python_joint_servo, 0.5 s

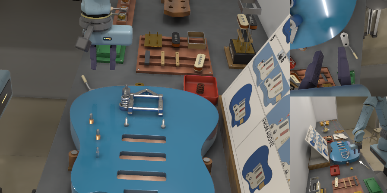R joints -6 20 11 131 -17 35 -78, 414 94 104, 0 -1 -100, -100 -4 0, 30. Torso joints 525. Base. Camera 525 -871 583, 0 87 -50, 100 2 4
arm.servo_j([-0.109, 0.356, 0.184, 2.280, -0.292, 0.603, -1.368])
arm.gripper.move(0.030)
torso.move(0.525)
base.move(0.000, 0.000, 0.000)

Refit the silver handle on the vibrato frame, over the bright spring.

arm.servo_j([-0.279, 0.496, 0.136, 2.367, -0.293, 0.339, -1.127])
